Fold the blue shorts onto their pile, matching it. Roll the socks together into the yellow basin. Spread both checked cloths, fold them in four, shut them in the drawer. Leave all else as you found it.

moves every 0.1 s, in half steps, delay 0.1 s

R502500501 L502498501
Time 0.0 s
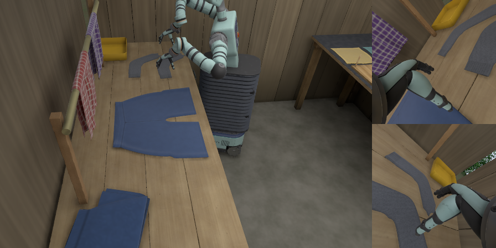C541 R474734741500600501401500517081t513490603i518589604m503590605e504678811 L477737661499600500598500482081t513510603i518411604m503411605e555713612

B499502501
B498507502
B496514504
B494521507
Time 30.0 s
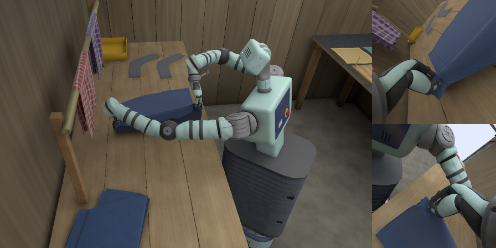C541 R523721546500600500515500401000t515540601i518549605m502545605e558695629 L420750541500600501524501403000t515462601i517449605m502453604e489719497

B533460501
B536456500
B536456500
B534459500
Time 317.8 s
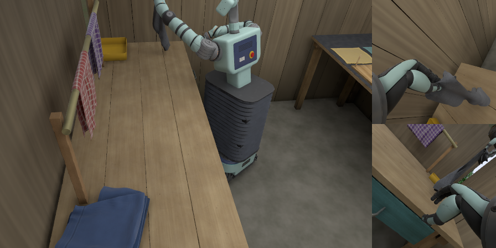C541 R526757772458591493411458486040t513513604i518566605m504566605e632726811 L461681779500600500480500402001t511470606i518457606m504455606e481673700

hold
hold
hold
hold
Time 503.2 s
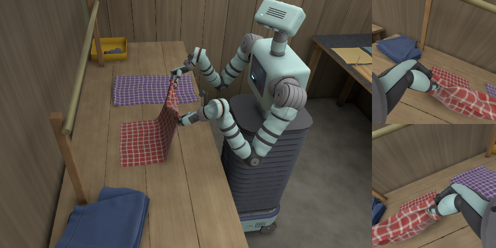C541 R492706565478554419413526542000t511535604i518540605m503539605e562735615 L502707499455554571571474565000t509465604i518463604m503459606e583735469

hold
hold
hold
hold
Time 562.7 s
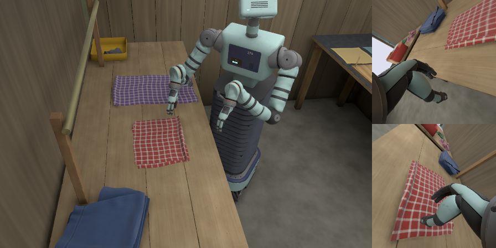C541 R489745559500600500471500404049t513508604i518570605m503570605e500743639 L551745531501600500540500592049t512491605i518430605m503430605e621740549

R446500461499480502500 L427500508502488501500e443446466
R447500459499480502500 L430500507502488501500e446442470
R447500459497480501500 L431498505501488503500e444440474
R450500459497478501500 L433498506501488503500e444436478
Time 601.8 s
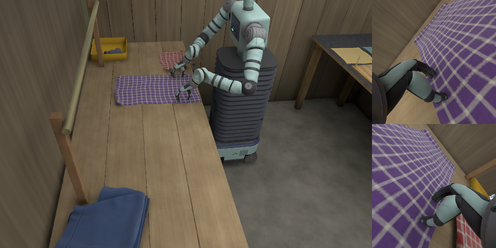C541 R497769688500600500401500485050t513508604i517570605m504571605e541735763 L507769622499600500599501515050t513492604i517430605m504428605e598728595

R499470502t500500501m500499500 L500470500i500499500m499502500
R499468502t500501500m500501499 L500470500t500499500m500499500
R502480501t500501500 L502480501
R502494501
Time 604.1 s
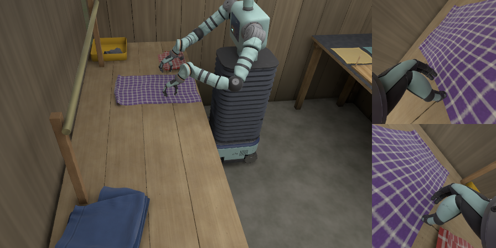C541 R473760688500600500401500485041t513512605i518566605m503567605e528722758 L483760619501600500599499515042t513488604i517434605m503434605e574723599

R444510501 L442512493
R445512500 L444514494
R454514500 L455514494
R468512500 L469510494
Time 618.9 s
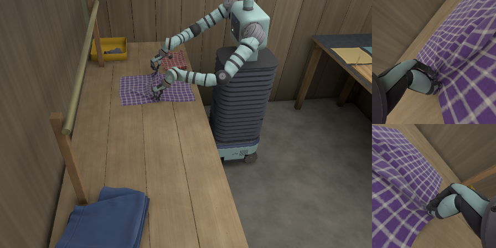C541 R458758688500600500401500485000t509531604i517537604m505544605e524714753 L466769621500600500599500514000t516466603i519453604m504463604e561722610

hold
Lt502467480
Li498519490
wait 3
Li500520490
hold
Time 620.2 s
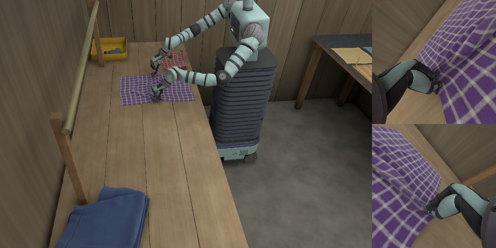C541 R458757688500600500401500485000t509531604i517537604m505544605e523714754 L466767620500600500599500515000t516464603i517452604m504464604e562721608

R502486501 L501462498
R502486501 L501464498
R502486501 L503464499
R502486501 L504464497
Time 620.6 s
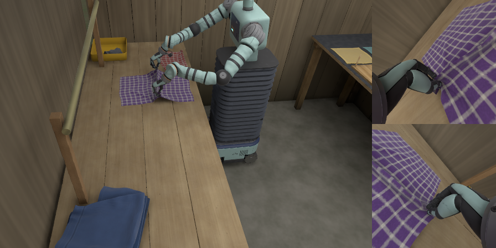C541 R458754688500600500401500485000t509531604i517537604m505544605e523713754 L466759620500600500599500515000t516464603i517452604m504465604e561719606

R502486501 L502464496
R502488501 L501468498
R502490501 L502474501
L502482501
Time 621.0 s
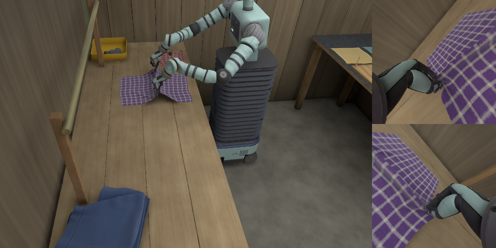C541 R458751688500600500401500485000t509531604i517537604m505544605e522713754 L466752619500600500599500515000t517464603i517452604m504465604e561717604

R504496502
hold
R502500501
hold
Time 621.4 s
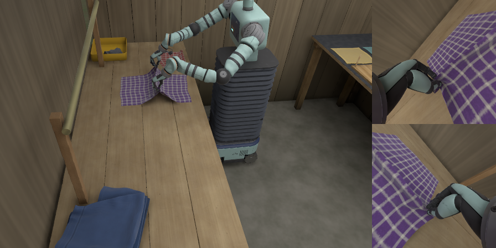C541 R458751688500600500401500485000t509531604i517537604m505544605e522713754 L466751619500600500599500515000t517464603i517452604m504465604e561716604

hold
hold
hold
R500488500499500502500 L500488500499500502500
R497476501500500504500 L498476499500500504500
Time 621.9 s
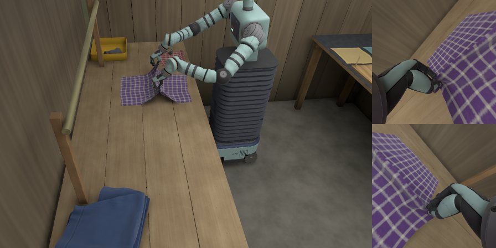C541 R458750688500600500401500485000t509531604i517537604m505544605e522712754 L466750619500600500599500515000t517464603i517452604m504465604e560716604

R494464499500500504500 L495464497500500504500
R490456497499500506500 L493454496499500506500
R489452496498502508500e488476498 L491450495498500508500
R489450496498502508500 L489450494498500508500
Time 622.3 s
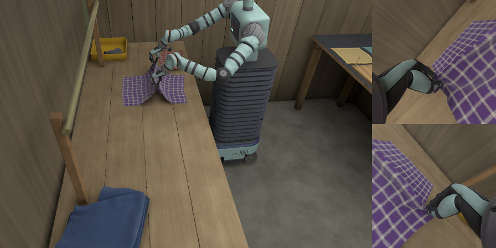C541 R455741687495600499401495485000t509531604i517537604m505544605e520709754 L464741618495600499599505515000t517464603i517452604m504465604e559713602

R488452498499500506500 L487452495499500506500
R486454497499500506500 L486454497499500506500
R484454496498500508500 L486454497500500509500
R483454498500500509500 L486454497500500509500
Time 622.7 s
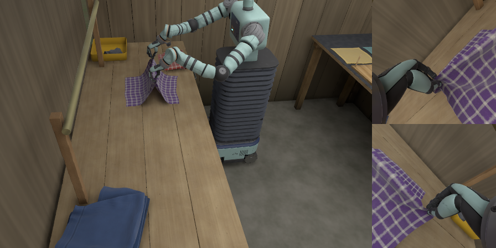C541 R452731686490599498402490485000t509531604i517537604m505544605e518704753 L460731617489599499598511515000t517464603i517452604m504465604e557709602

R483456498500500509500 L485454498498500508500
R483456498498500508500 L485456498498500508500
R480456498498500508500 L482456499498500508500
R479456500500500509500 L480458498498500508500
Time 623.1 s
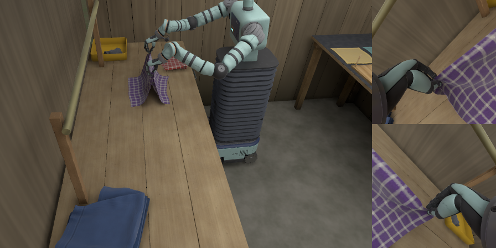C541 R447721685484599497402484485000t509531604i517537604m505544605e516699751 L456721616484599497598516515000t517464603i517452604m504465604e554705602

R478458499500500509500 L479458497500500509500
R476458498498500508500 L477458496500500509500
R477458496497500510500 L474458497500500509500
R477460496499500511500 L473458499497500510500
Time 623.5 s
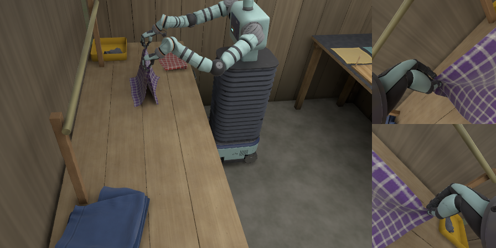C541 R441712684478597496404477486000t509531604i517537604m505544605e515693749 L450712615478597497596523515000t517464603i517452604m504465604e550701604

R474460497500500509500 L474460497497500510500
R471460498498500508500 L472460496500500509500
R470460497497500510500 L470460497500500509500
R471462495497500510500 L470462497498500508500
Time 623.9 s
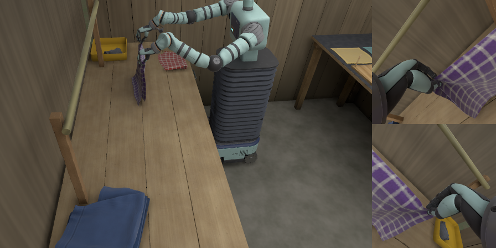C541 R434703683471596496405471486000t509531604i517537604m505544605e514686746 L443703614472596496595529514000t517464603i517452604m504465603e546695607

R477470496498500508500 L477470496498500508500
R485478498 L485478498499498506500
R493488501501500503500 L493488501
L499496502499500502500
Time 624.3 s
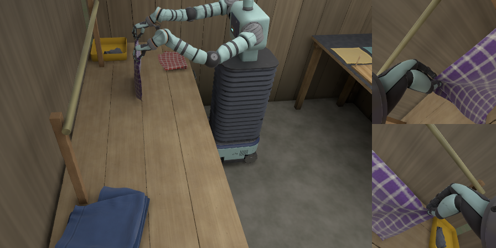C541 R430698683468595495406468486000t509531604i517537604m505544605e514681743 L439699614468595495594532514000t517464603i517452604m504465603e543692609

hold
hold
hold
hold
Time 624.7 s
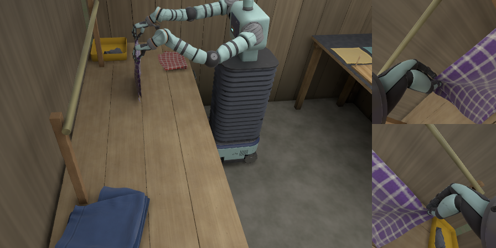C541 R430698683468595495407467486000t509531604i517537604m505544605e514681743 L439699614468594495593533514000t517464603i517452604m504465603e543692609

hold
R505500503
hold
hold
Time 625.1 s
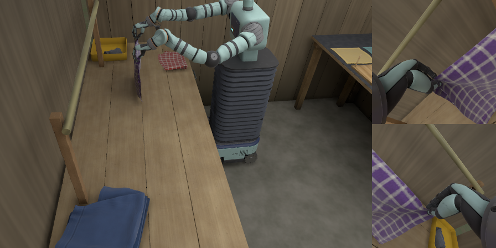C541 R430699683468595495407467486000t509531604i517537604m505544605e514682743 L439699614468594495593533514000t517464603i517452604m504465603e543692609

hold
hold
hold
hold
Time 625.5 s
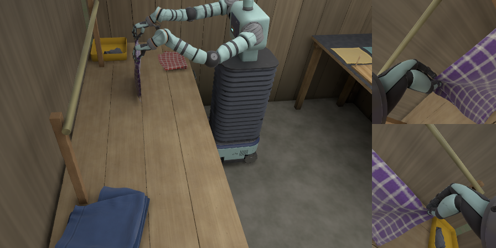C541 R430699683468595495407467486000t509531604i517537604m505544605e514682743 L439699614468594495593533514000t517464603i517452604m504465603e543692609

hold
hold
hold
hold
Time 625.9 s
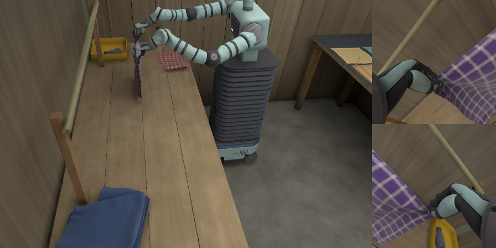C541 R430699683468595495407467486000t509531604i517537604m505544605e514682743 L439699614468594495593533514000t517464603i517452604m504465603e543692609

hold
hold
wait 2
R499508502499500502500 L500506500501500503500
R497516501498500504500 L497516501500500504500
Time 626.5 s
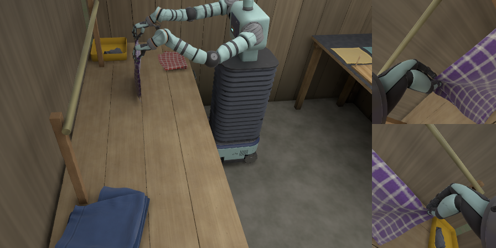C541 R430699683467594495407467486000t509531604i517537604m505544605e514682743 L439699613467594495593533514000t517464603i517452604m504465603e543692609

R500524500499500506500 L500526500499500506500
R505528503498500508500 L504530500499500506500
R515528506498502508500e498528524 L514528503499500506500
R525524505499502506500 L526524507499500506500
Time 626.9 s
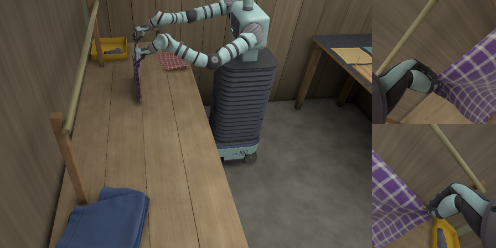C541 R431705683463593494408462487000t509531604i517537604m505544605e514687747 L439705613463593494592537514000t517464603i517452604m504465603e546698607

R536522506500500504500 L535520508499500506500
R541522509500500504500 L540520506499500506500
R541522509499500506500 L543520505500500504500
R542520507499500506500 L543520505500500504500
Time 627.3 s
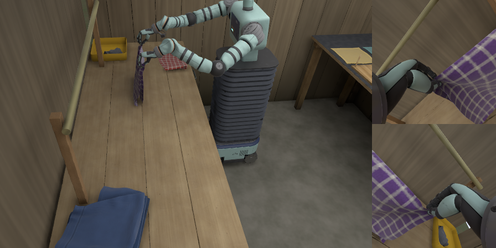C541 R438710684459591494410458487000t509532604i517537604m505544605e515696753 L447710615459591494590542514000t517463603i517452604m504465603e554705603

R540522506500500504500 L539522508499500506500
R537524507499500506500 L537524507499500506500
R533526507499500506500 L534526505499500506500
R531526506499500506500 L531526506499500506500
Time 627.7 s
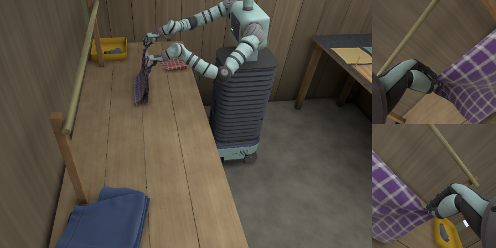C541 R446715685455589493412454487000t509532604i517537604m505544605e518704758 L455715616454589493588546513000t517463603i517452604m504465603e562712600

R531526506499500506500 L531526506499500506500
R531526506501500507500e511524517 L531526506499500506500
R531528506501500507500e509522516 L529526505499500506500
R529528505499500506500 L528528507499500506500
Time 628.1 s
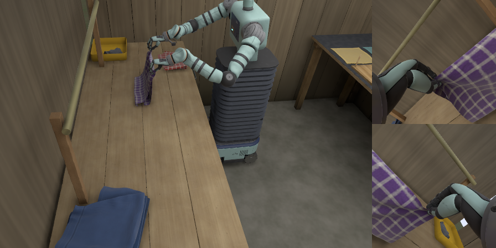C541 R453721686450586493415449487000t509532604i517537604m505544605e520710761 L461721617450586493585550513000t517463603i517452604m504465603e569718599

R528528507499500506500 L528528507499500506500
R528528507499500506500 L529528505499500506500i499522489
R528528507499500506500 L529528505499500506500
R529530505499500506500 L529528505498500508500e537520500
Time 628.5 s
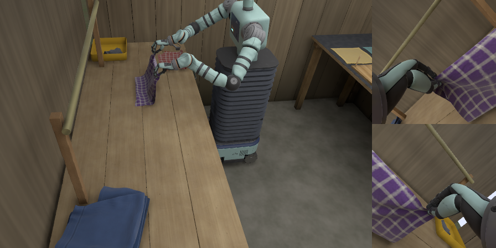C541 R458727687446584492417445487000t509532604i517537604m505544605e524716764 L467727618446584492583555512000t517463603i518452605m504466603e577724599

R529530505499500506500 L529528505498500508500
R529528505498500508500 L529528505499500506500
R528528507500500509500 L529528505501500507500
R528528507499500506500 L529530505501500507500
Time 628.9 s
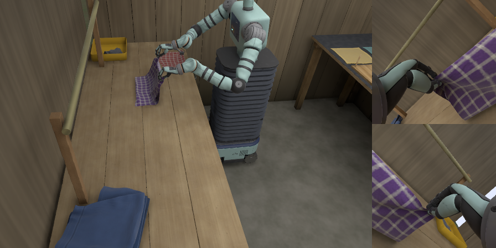C541 R464733688441581491420441488000t509532604i517537604m505544605e528722767 L473733619441581491580559512000t518463603i518451605m504467603e585729600

R531528506499500506500 L531530506499500506500
R529528505499500506500e515518510 L531528506497500505500
R529530505499500506500e513516509 L528528507499500506500
R528528507e516518509 L527528506
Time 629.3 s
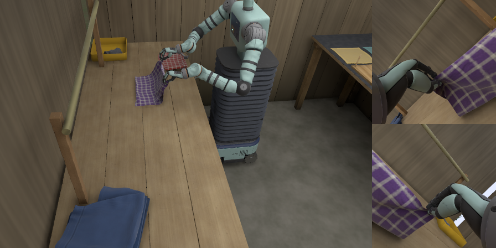C541 R470740689438578491423437488000t509532604i517537604m505544605e532726769 L479740620438578491577563511000t518463603i518451605m504467603e594734602

R528528507500500504500e518518508 L529528505500500504500
R529528505499500506500e519518506 L529528505499500506500
R529530505499500506500e519518506 L529528505499500506500
R529528505500500504500e518516505 L529528505
